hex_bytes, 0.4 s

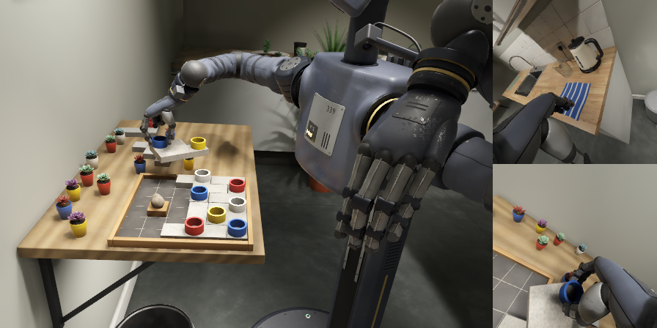R -229 429 1030, 2 100 -1, -100 3 9, 35, tips 16 21 124, 24 71 125, 6 72 125, -10 42 56, -22 42 51. L 155 220 360, 0 100 0, 68 0 74, 96, tips 15 12 123, 21 -106 124, 4 -106 125, -13 -107 122, -28 -104 102. Camera 1410, 3 43 90, 100 -6 0

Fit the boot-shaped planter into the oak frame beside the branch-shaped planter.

95184A82881B80CB74C93800800800800800800800800800800800800800800800800800800800800800000800800800800800800800800800800800800800800800
